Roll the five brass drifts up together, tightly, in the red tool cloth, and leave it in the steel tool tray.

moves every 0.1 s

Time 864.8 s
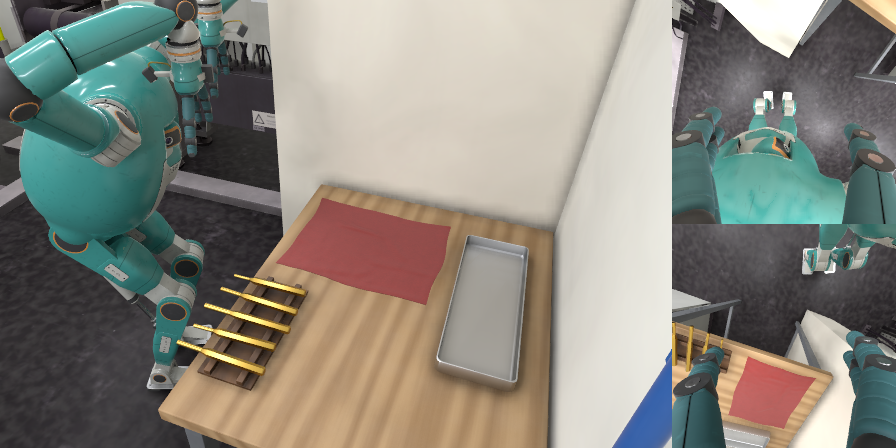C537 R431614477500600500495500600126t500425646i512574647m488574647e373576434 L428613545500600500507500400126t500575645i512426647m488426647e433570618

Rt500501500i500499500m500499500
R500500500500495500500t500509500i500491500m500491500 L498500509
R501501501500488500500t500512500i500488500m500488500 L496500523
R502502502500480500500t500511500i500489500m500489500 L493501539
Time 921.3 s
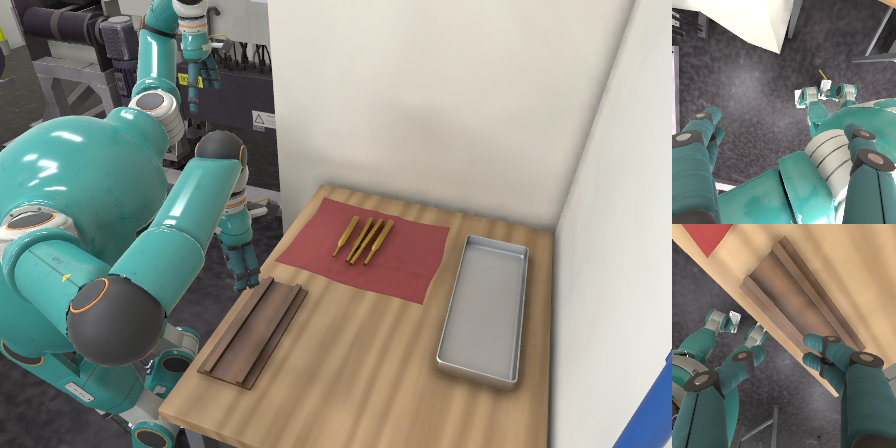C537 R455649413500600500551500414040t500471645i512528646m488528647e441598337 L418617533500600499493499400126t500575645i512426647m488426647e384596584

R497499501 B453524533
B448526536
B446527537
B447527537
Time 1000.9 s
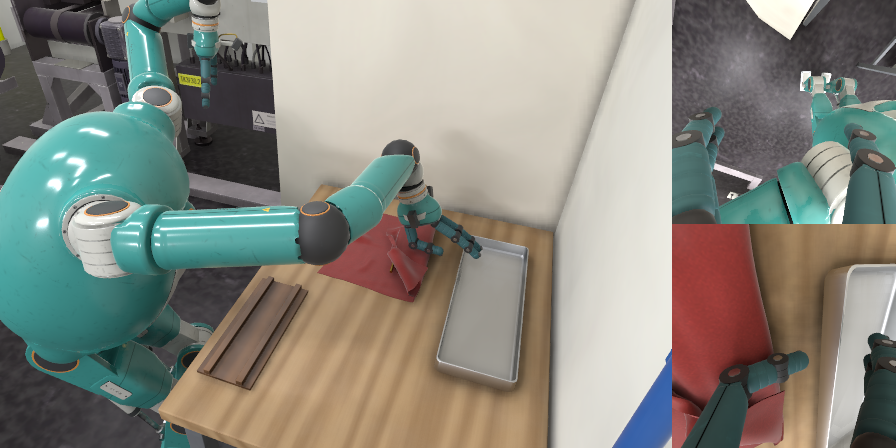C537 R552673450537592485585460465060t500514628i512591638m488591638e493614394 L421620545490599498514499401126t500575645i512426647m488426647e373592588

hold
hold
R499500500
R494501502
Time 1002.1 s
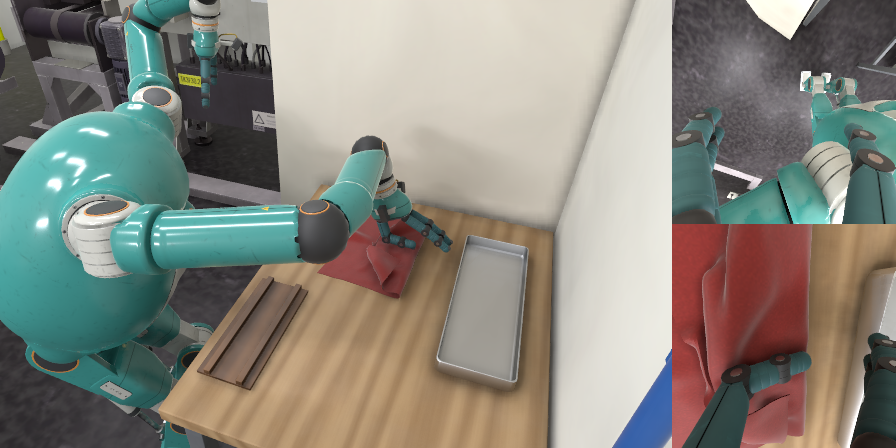C537 R537674456538591485585459466058t500516627i512591638m488591638e493613394 L421620545490599498514499401126t500575645i512426647m488426647e373592588

R497501501t500497503
Rt500495504
Rt500493505
Rt500492507
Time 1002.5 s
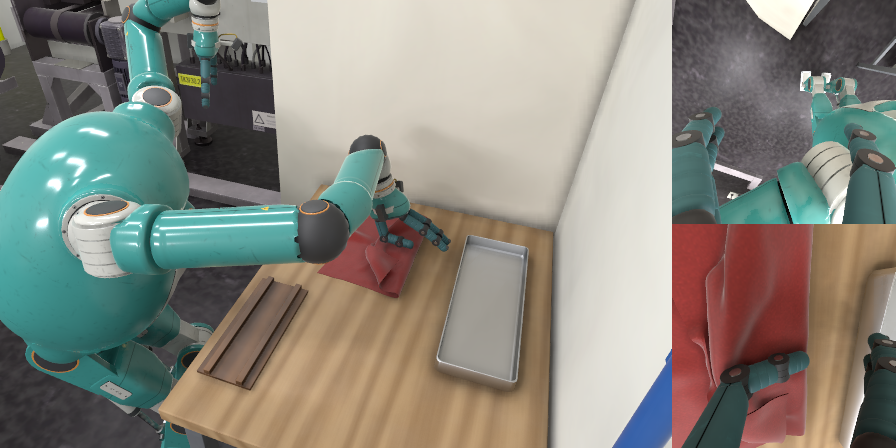C537 R537673456538591485585459465060t500514629i512591638m488591638e493613394 L421620545490599498514499401126t500575645i512426647m488426647e373592588

Rt500491507
Rt500492507
hold
Rt500495505
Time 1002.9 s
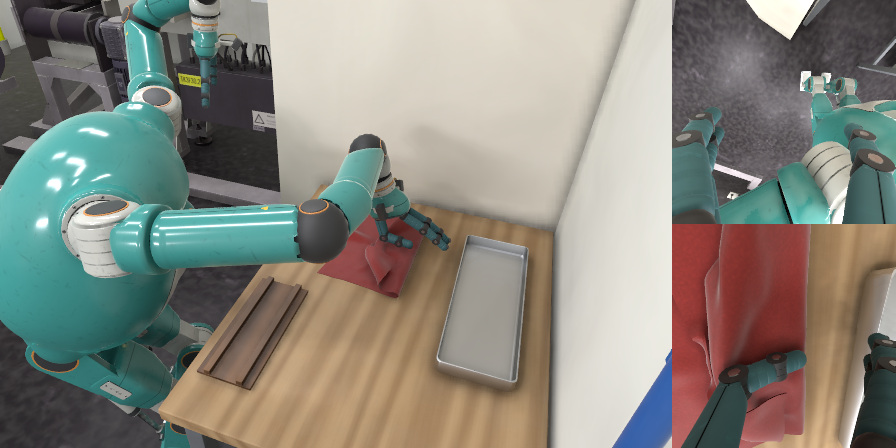C537 R537673456538591485584459465061t500513630i512591638m488591638e493613394 L421620545490599498514499401126t500575645i512426647m488426647e373592588

Rt500497504
R497504501t500498503
R491503503t500499501
R487502505t500499500
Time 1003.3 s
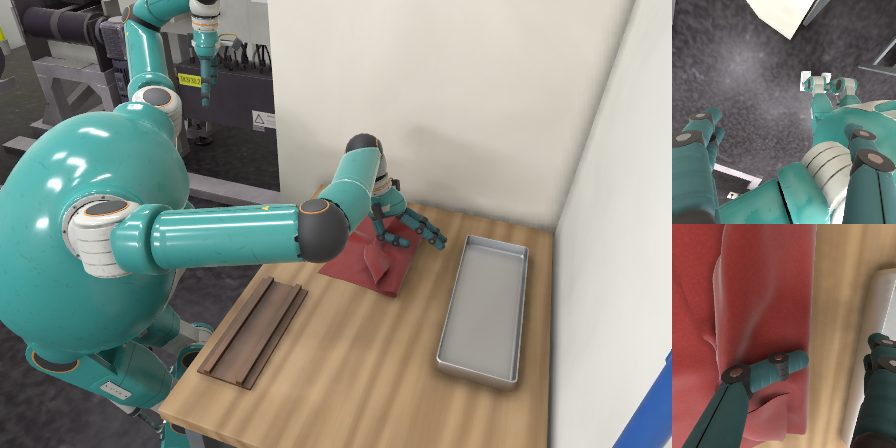C537 R534673457538591485585459465059t500515630i512591638m488591638e493613394 L421620545490599498514499401126t500575645i512426647m488426647e373592588

R485501506t500499499
R484501507t500499500
R485501506t500499500
R490501504
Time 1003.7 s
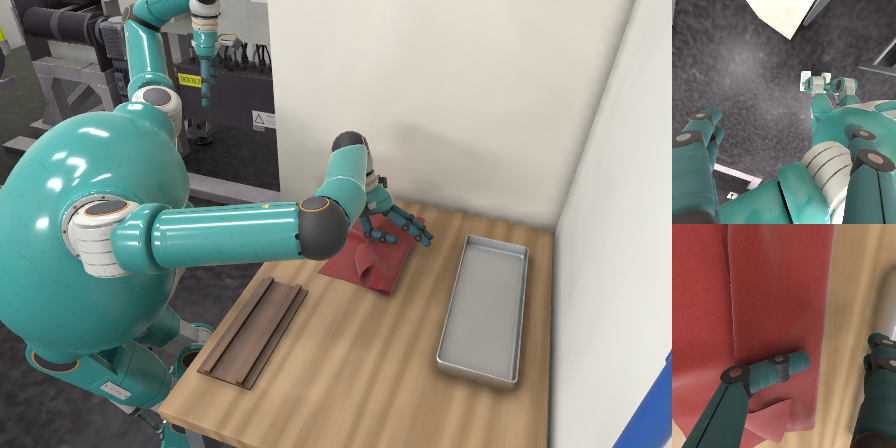C537 R528673460538591485585459465059t500515628i512591638m488591638e493613395 L421620545490599498514499401126t500575645i512426647m488426647e373592588

R496501502t500499501
Rt500499501
hold
hold
hold
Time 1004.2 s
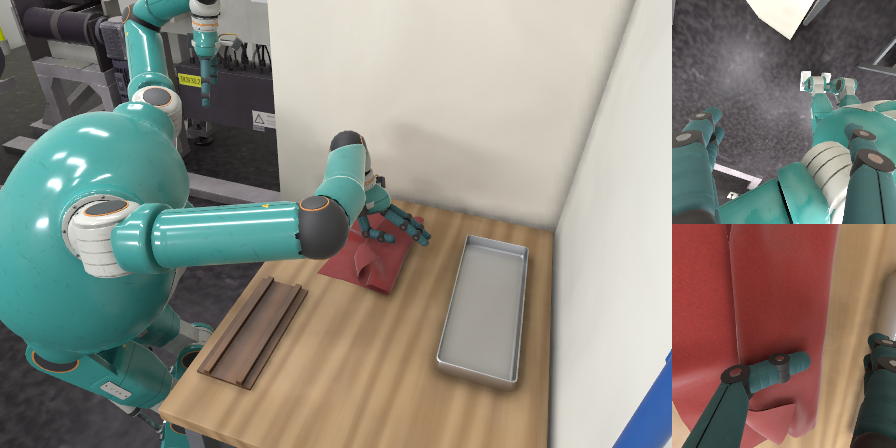C537 R527673460538591485585460465058t500516627i512591638m488591638e493613395 L421620545490599498514499401126t500575645i512426647m488426647e373592588

R501499500
R503487499
R508476497
R524482490
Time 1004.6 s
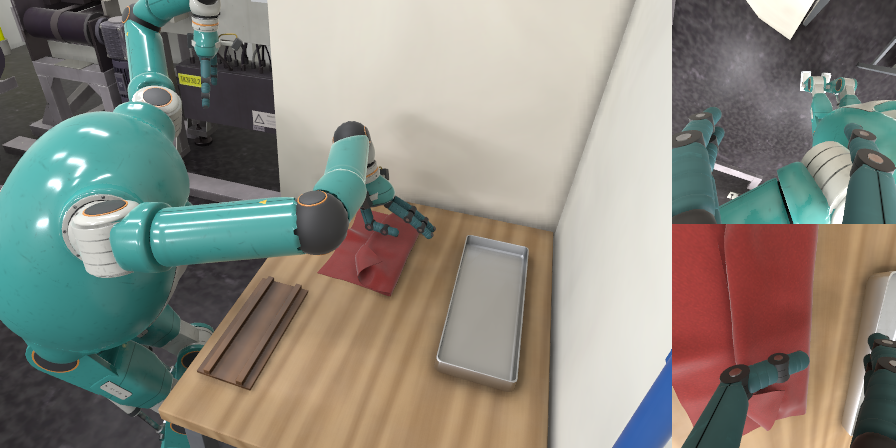C537 R530667459538591485585459466059t500515628i512591638m488591638e492610395 L421620545490599498514499401126t500575645i512426647m488426647e373592588

R539495484
R535507485
R522515491
R510517496
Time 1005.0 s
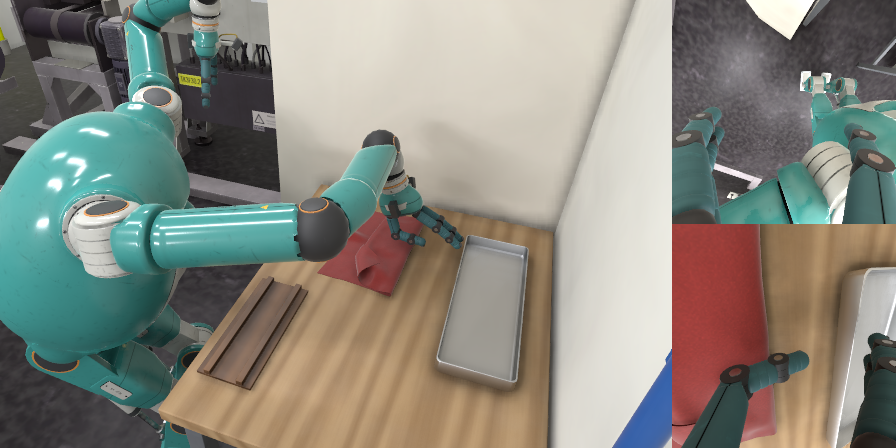C537 R543671454537592485585460465059t500515628i512591638m488591638e492612393 L421620545490599498514499401126t500575645i512426647m488426647e373592588

R503515499
R500509500
hold
hold
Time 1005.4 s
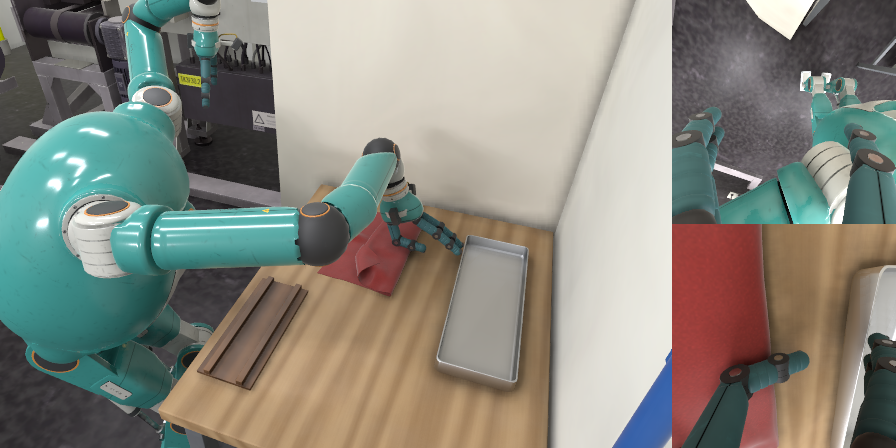C537 R543674454538591485585459466059t500515628i512591638m488591638e493614393 L421620545490599498514499401126t500575645i512426647m488426647e373592588

R499501500
R494501502
R487501505
R482502508t500499501
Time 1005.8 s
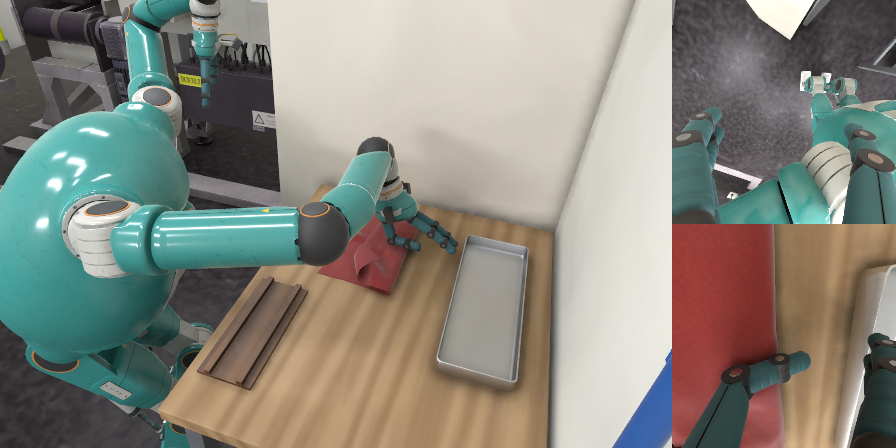C537 R539674455538591485584459465058t500516627i512591638m488591638e493614393 L421620545490599498514499401126t500575645i512426647m488426647e373592588

R480502509
R480502509
R480501508
R480501508
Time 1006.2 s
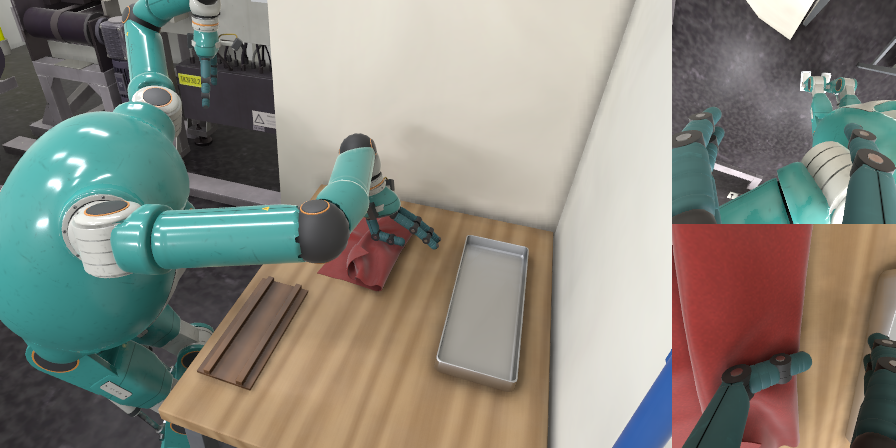C537 R531674459538591485585459465057t500517627i512591638m488591638e493614394 L421620545490599498514499401126t500575645i512426647m488426647e373592588

R479502508
R479502508
R479502509t500497502
R480502509t500495504
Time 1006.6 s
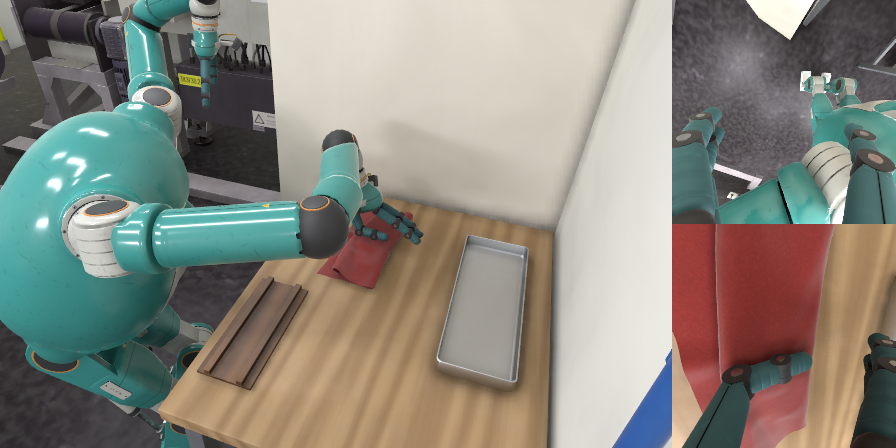C537 R522673463538591485585459465057t500517626i512591638m488591638e493613396 L421620545490599498514499401126t500575645i512426647m488426647e373592588

R480502508t500497503
R481502507
R483502506t500498502
R489501504
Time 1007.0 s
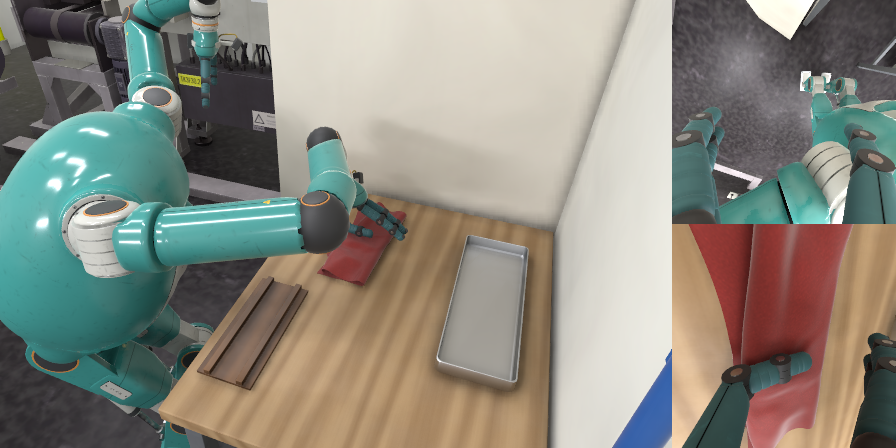C537 R515673465538591485585459465057t500517626i512591638m488591638e493613399 L421620545490599498514499401126t500575645i512426647m488426647e373592588

R496501502
hold
hold
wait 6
R500490500
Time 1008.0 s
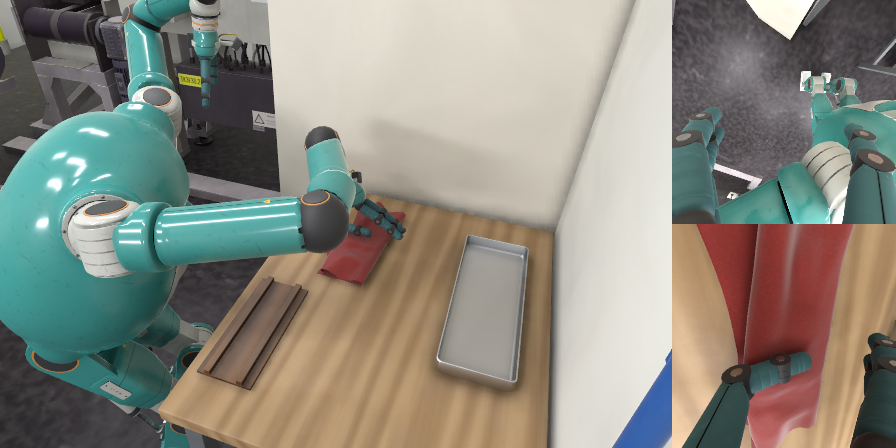C537 R514673465537591485585460465058t500516627i512591638m488591638e493613400 L421620545490599498514499401126t500575645i512426647m488426647e373592588

R503480499
R517481497
R531488494
R537496492
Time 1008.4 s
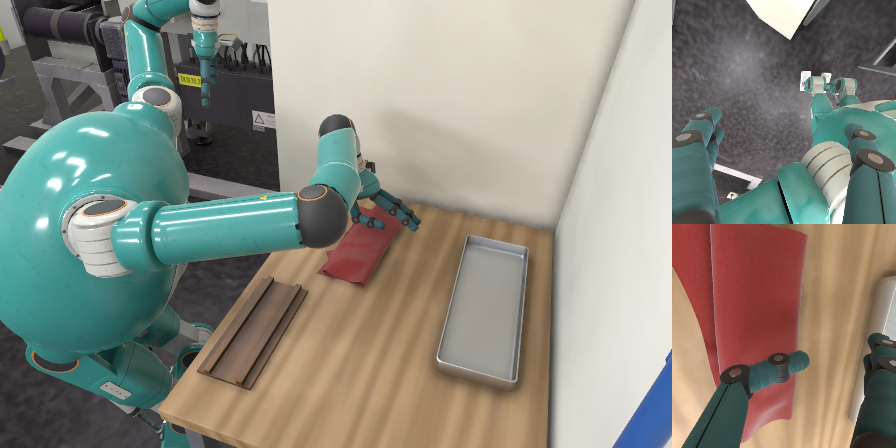C537 R521666464537591485585460465059t500515628i512591638m488591638e492610398 L421620545490599498514499401126t500575645i512426647m488426647e373592588

R536503492
R524511495
R511515498
R504515500
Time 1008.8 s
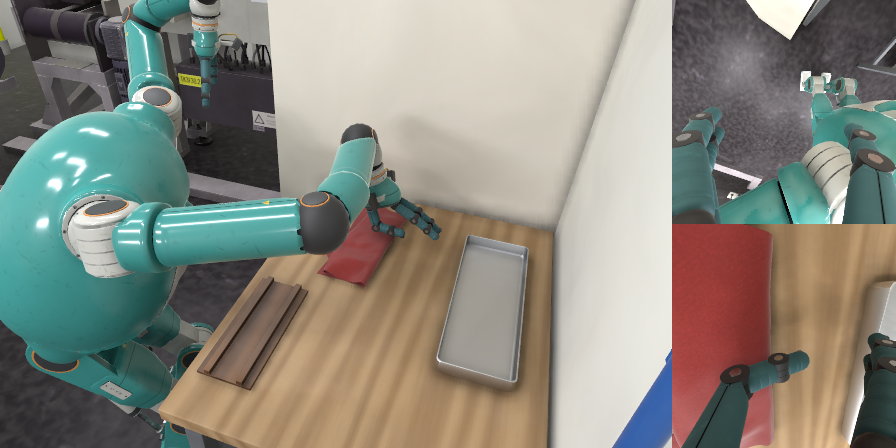C537 R533671462537591485585460465059t500515628i512591638m488591638e493612398 L421620545490599498514499401126t500575645i512426647m488426647e373592588

R501513500
R500508500
hold
R499501500
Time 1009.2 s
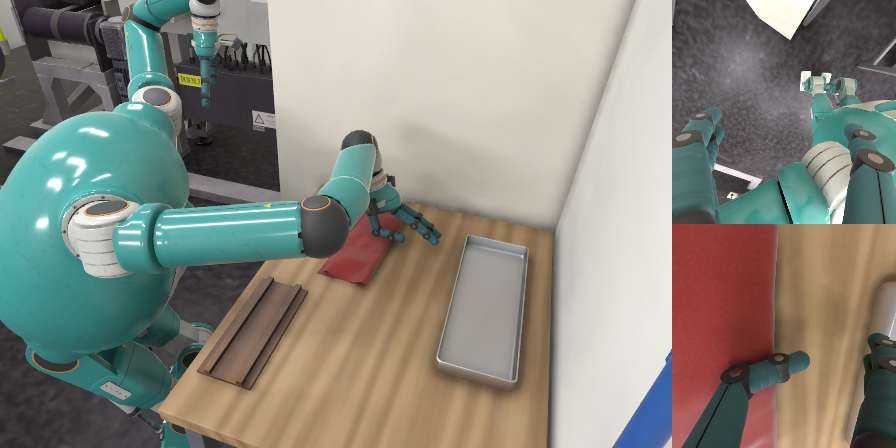C537 R533673462538591485585459465059t500515628i512591638m488591638e493614398 L421620545490599498514499401126t500575645i512426647m488426647e373592588

hold
hold
hold
R495501502
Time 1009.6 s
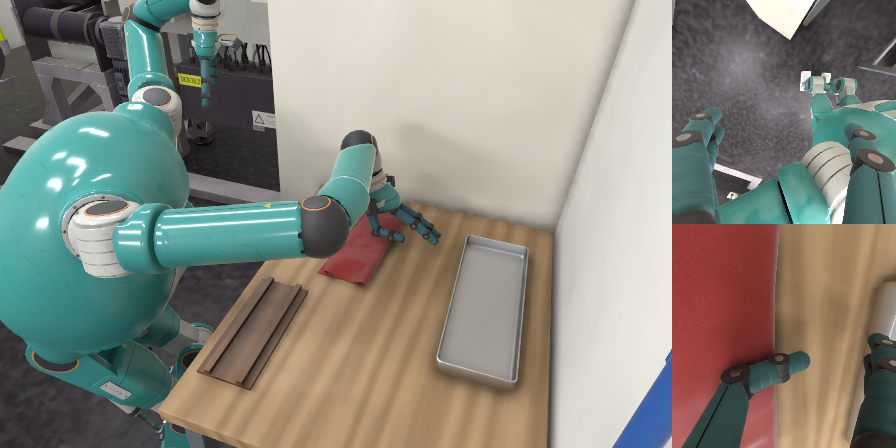C537 R532674462538591485585460465059t500515628i512591638m488591638e493614398 L421620545490599498514499401126t500575645i512426647m488426647e373592588

R488501505
R482501508
R480502509t500498502
R479502509t500496504
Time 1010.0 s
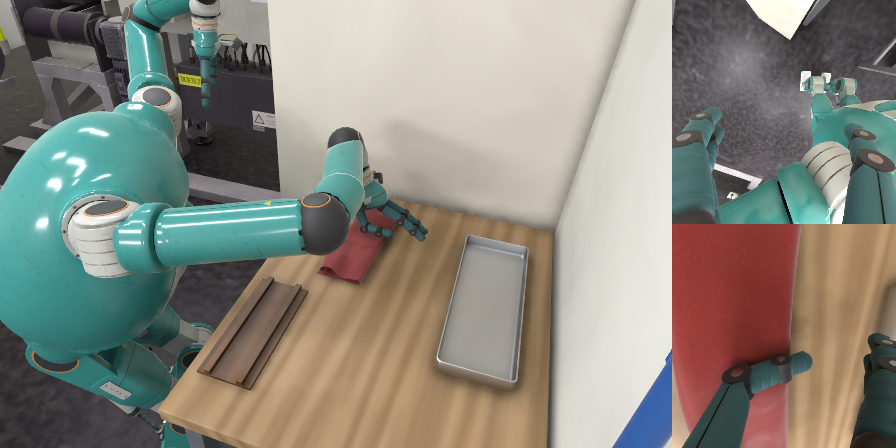C537 R525673465538591485585459465057t500517626i512591638m488591638e493614399 L421620545490599498514499401126t500575645i512426647m488426647e373592588

R478502508t500493506
R479502508t500490508
R479502509t500487510
R478502509t500493505
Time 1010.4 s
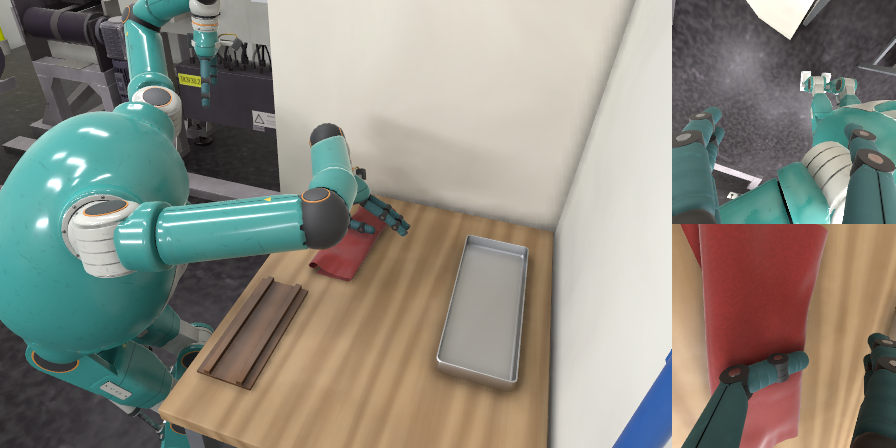C537 R516673469538591485584459465061t500513629i512591638m488591638e493613402 L421620545490599498514499401126t500575645i512426647m488426647e373592588

R479502508t500498502
R479503508t500501500
R479502508t500501500
R480501508
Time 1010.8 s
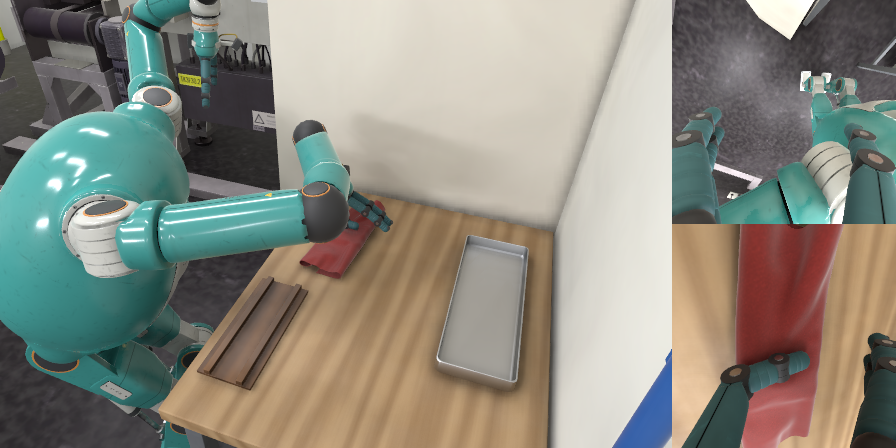C537 R508673472538591485585459465059t500515628i512591638m488591638e493613406 L421620545490599498514499401126t500575645i512426647m488426647e373592588

R481501508
R488501505t500499501
R496500502
hold
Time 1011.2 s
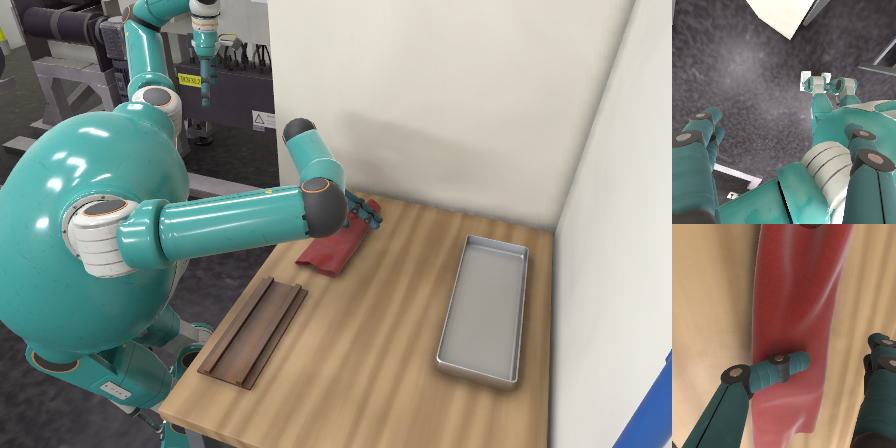C537 R502673474538591485585460465059t500515628i512591638m488591638e493613409 L421620545490599498514499401126t500575645i512426647m488426647e373592588

hold
hold
R501489500e498486501
R505479498e497477497
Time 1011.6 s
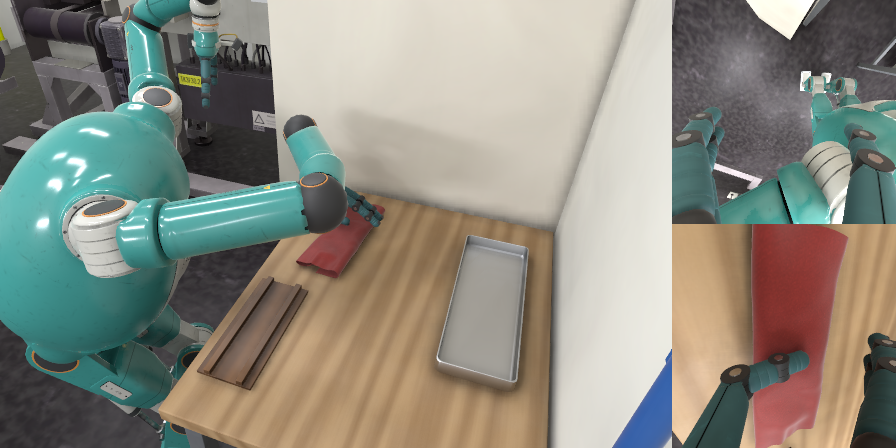C537 R503670474538591485585459466059t500515629i512591638m488591638e492611409 L421620545490599498514499401126t500575645i512426647m488426647e373592588

R519482494e498483491
R533491489
R539498487
R537503487
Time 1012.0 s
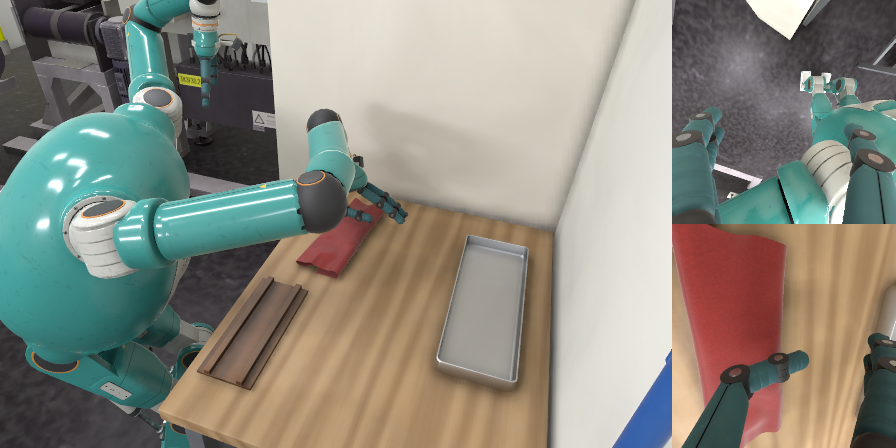C537 R517666469537592485585460465059t500515629i512591638m488591638e492607404 L421620545490599498514499401126t500575645i512426647m488426647e374592588

R525510491
R513515496
R505516499
R501514500
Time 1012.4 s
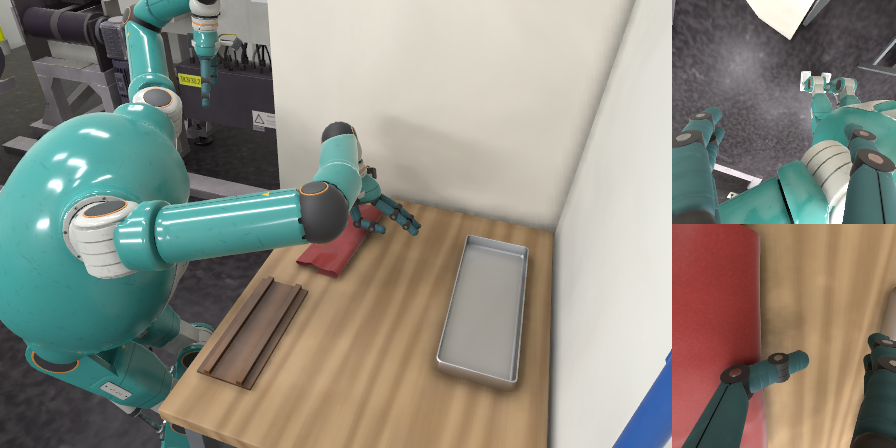C537 R522673468537592485585460465059t500515629i512591638m488591638e493611402 L421620545490599498514499401126t500575645i512426647m488426647e374592588

R499507500
hold
R500502500
hold
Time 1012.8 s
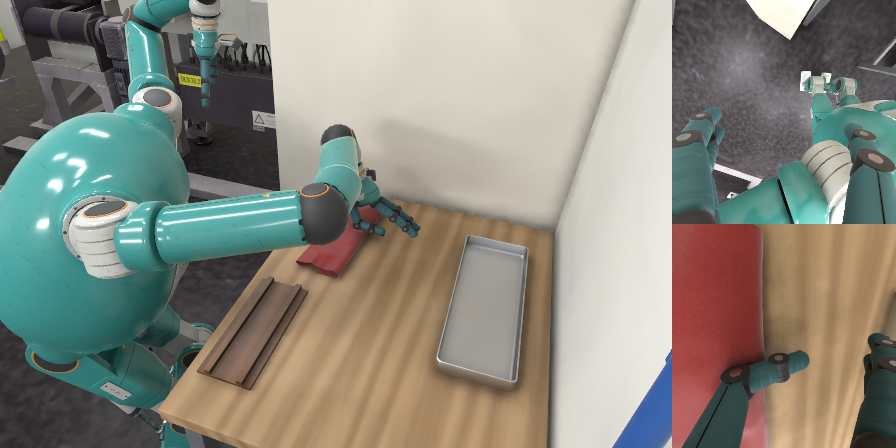C537 R522673468537591485585460465059t500515629i512591638m488591638e493611402 L421620545490599498514499401126t500575645i512426647m488426647e374592588

hold
R499501500
R494502502
R488502505
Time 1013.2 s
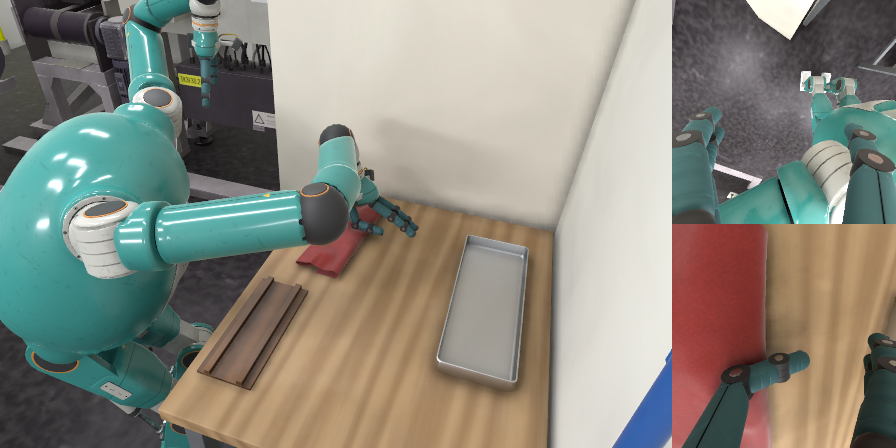C537 R521673468537592485585460465058t500515628i512591638m488591638e493611402 L421620545490599498514499401126t500575645i512426647m488426647e374592588

R483501507
R481501507
R481502508
R481502508
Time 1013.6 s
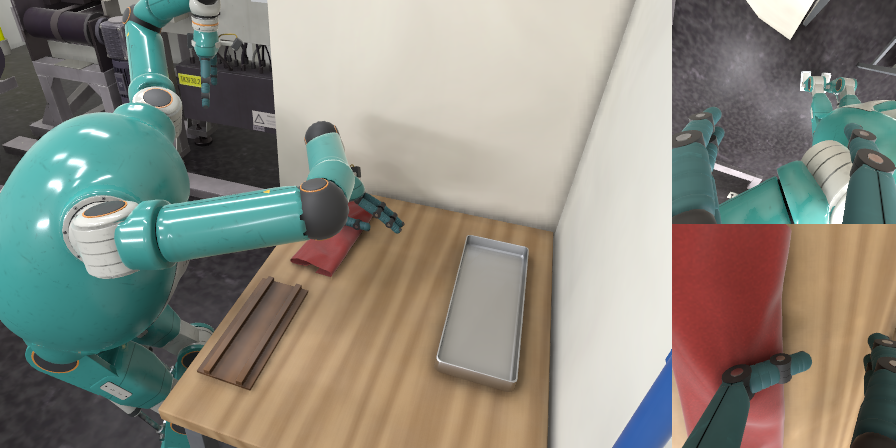C537 R513673472538591485585460465057t500517627i512591638m488591638e493611405 L421620545490599498514499401126t500575645i512426647m488426647e374592588

R480501508
R480501508
R480501508
R480501508
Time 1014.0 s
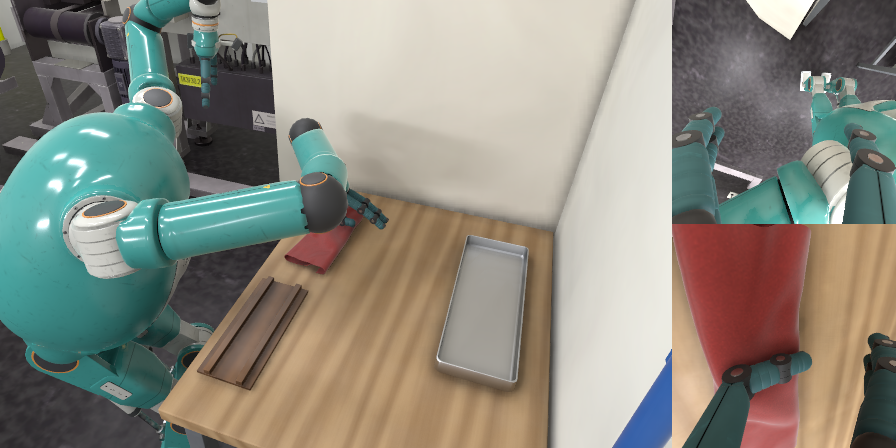C537 R506673474538591485585459465057t500517627i512591638m488591638e492611409 L421620545490599498514499401126t500575645i512426647m488426647e374592588

R480501508
R481501508
R481501508
R480501508
